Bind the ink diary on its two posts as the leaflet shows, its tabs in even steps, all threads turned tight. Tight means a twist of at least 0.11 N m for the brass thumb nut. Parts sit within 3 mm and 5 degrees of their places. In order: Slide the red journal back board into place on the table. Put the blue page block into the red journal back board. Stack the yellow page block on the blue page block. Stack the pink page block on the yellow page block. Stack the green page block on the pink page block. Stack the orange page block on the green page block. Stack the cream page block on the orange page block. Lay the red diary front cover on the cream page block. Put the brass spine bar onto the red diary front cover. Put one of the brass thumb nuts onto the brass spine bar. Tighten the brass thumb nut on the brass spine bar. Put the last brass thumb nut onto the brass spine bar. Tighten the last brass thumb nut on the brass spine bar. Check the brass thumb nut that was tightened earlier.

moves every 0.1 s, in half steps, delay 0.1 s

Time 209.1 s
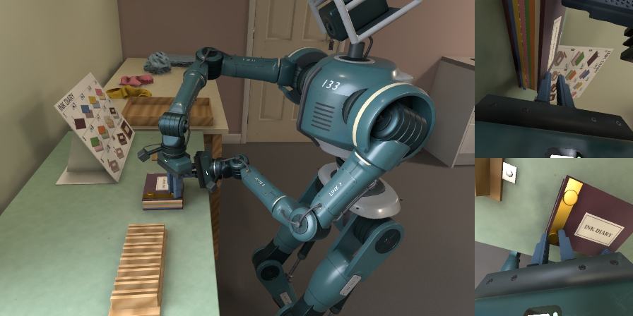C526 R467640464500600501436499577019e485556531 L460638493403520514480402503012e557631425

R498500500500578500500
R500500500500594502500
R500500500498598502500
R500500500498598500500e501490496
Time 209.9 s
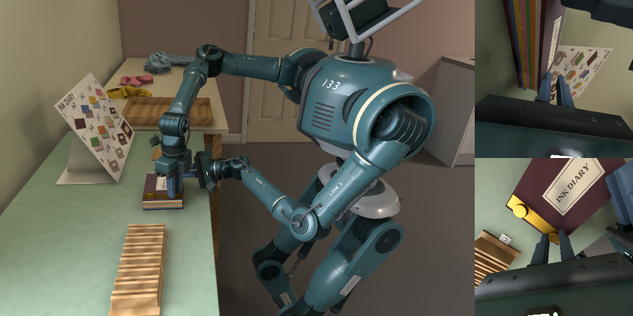C526 R467640464500600501560500580019e485554530 L460638493403520514480402503011e557631425

R498500500500522500513
hold
hold
hold
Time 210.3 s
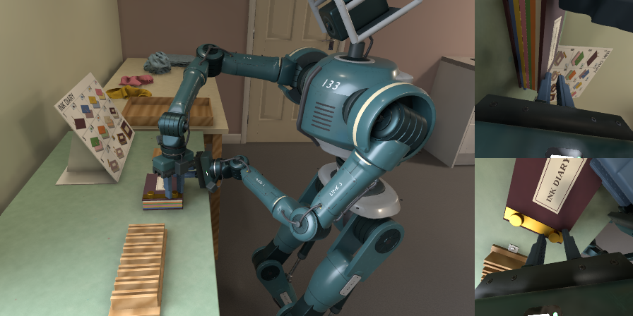C526 R466640464500600501567500574032e485554529 L460638493403520514480402503011e557631425

hold
R500494502500496500500
R498484502500492500500
R488478498500488500500
R474478496500484500500
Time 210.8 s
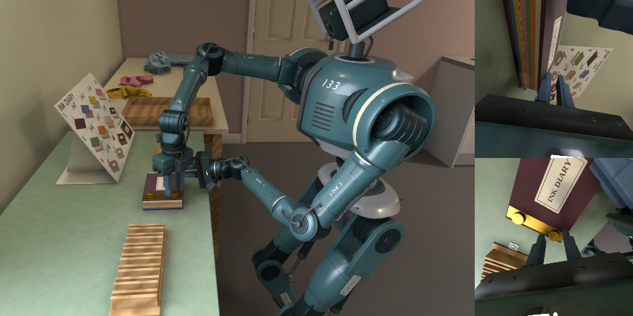C526 R466638464500600501564500577032e485553530 L460638493403520514480402503011e557631425

R457486493500482500500
R444496493500482500500
R442504493500482500500
R448508494500482500500
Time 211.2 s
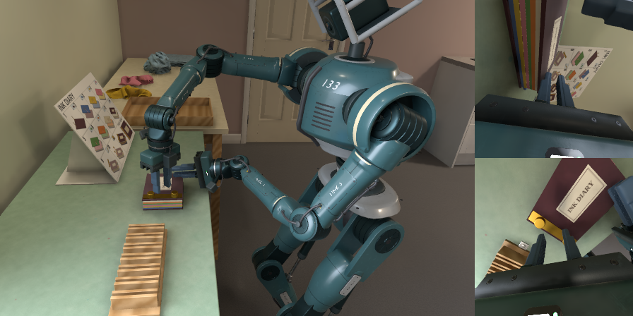C526 R456635463499600501553500584032e485554528 L460638493403520514480402503011e557631425

R464516496500486500500
R482524497500490500500
R492522499
R496516499500498500481
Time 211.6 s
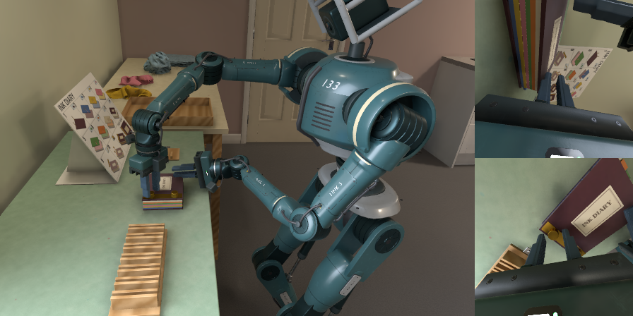C526 R450639462500600501545499589032e485559523 L460638493403520514480402503011e557631425

hold
R500504500
hold
R500500500500508502500
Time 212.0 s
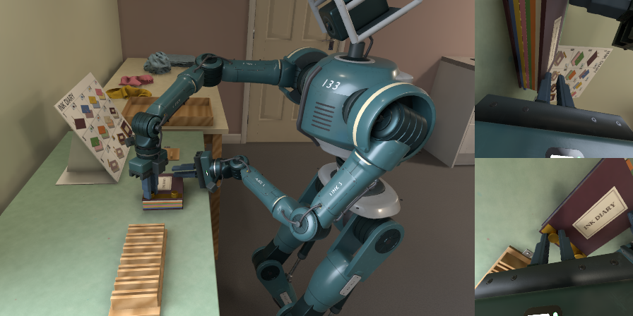C526 R450640462500600501545499589019e485560523 L460638493403520514480402503011e557631425

R500500500498546502491
R500500500498588500491
R498500500498608500490e501490494
R498500502500614500500
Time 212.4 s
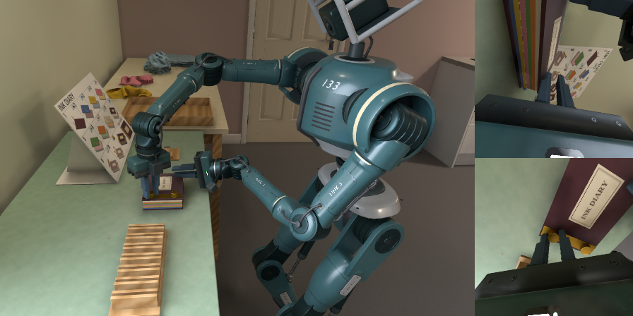C526 R450640462499600500584500555019e485559522 L460638493403520514480402503011e557631425

R500500502500614500500
R500500502498606500500
R500502500498568500500
R500502500500526500512
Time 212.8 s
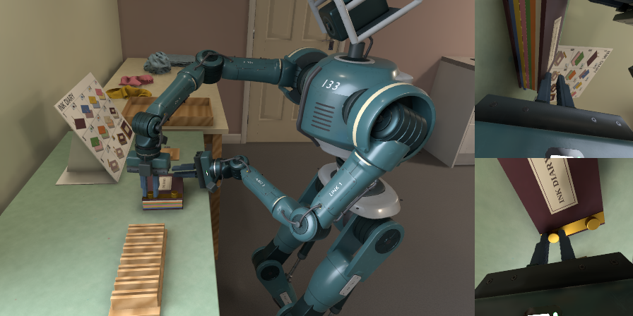C526 R449640462499600500599501488019e485557522 L460638493403520514480402503011e557631425

hold
hold
R500500500
R500498500
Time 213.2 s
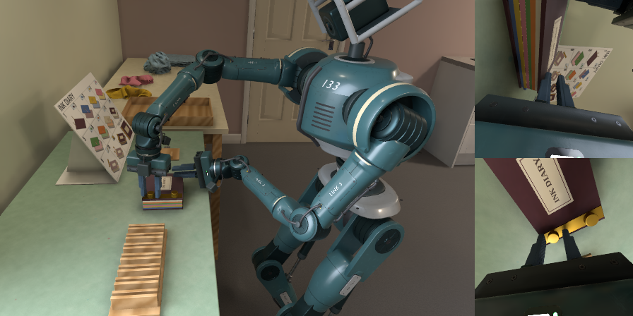C526 R450641462499600501599501486032e485557521 L460638493403520514480402503011e557631425

R500490502 L500504500
R500480502 L500496498
R499464504 L506482491
R499448508 L512468478
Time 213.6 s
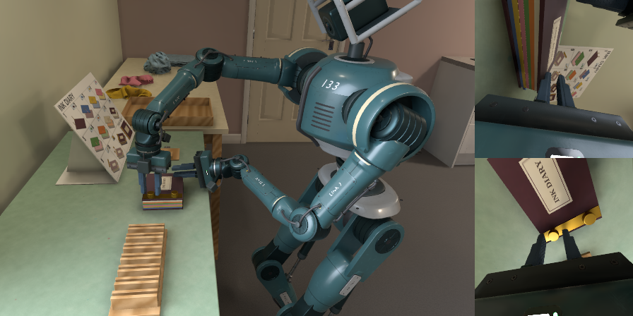C526 R450638462499600501599501486032e485556522 L460637492403521514479402504012e557631425

R499436522 L525462457
R496430540 L536462437
R493426556e508452554 L540464425
R492426564e511454558 L539466419
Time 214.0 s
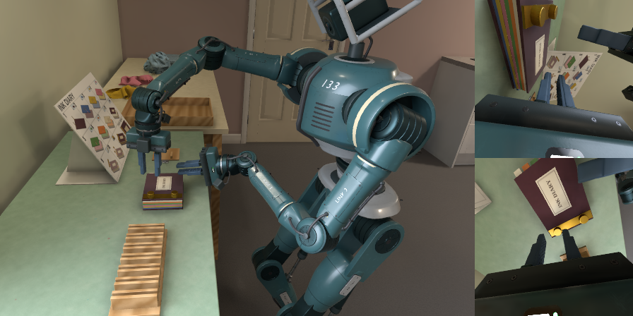C526 R448621470499600500599501486032e486545532 L467628480403521514479402504012e562633412

R494430566e515458559 L534472412
R495434560 L527480407
R495450544 L517486404
R496468528 L513492403
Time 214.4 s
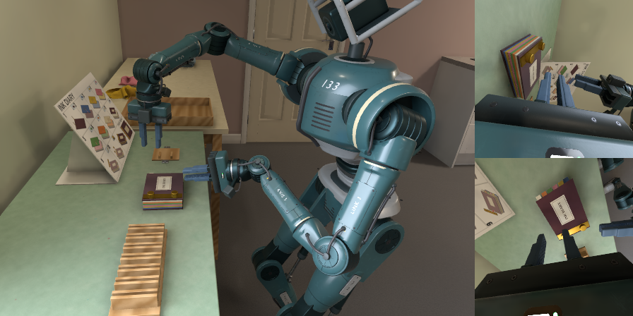C526 R447607482499600500599501486032e490538543 L474623460403521514479402504012e569632394

R498486514 L511494405e532468414
L510494412
L507494432
L503498456
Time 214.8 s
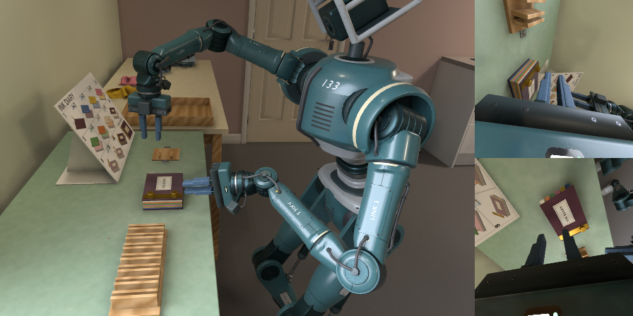C526 R447605484499600501599501486032e490537544 L476622442403521514479402503012e576625378

L501498480
hold
hold
L500502500
hold
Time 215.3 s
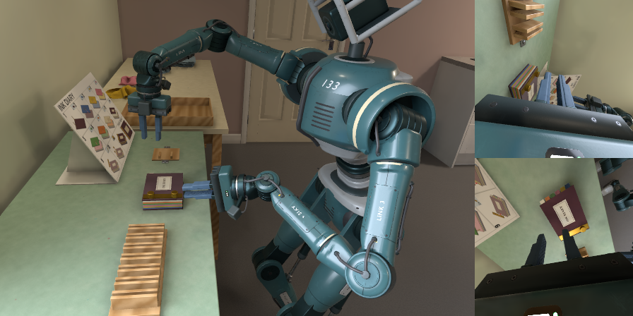C526 R447606484499600501599501486032e490537544 L476621439403521514479402503012e577624376

hold
hold
hold
hold
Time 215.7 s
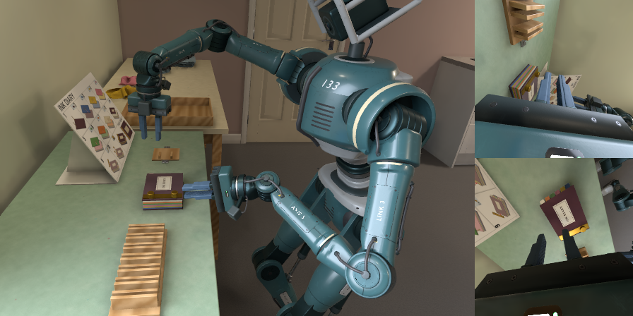C526 R447606484499600501599501486032e490537544 L476622439403521514479402503012e577624376

hold
hold
hold
hold
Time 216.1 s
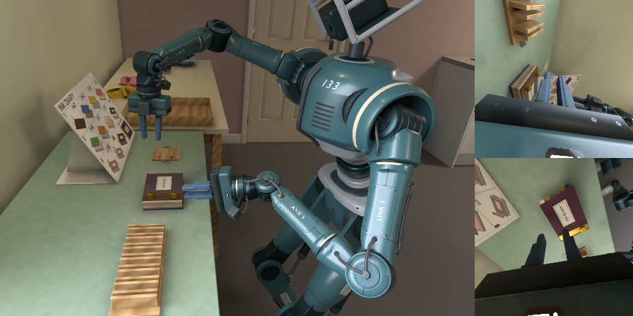C526 R447606484499600501599501486032e490537544 L476622439403521514479402503012e577624376

done
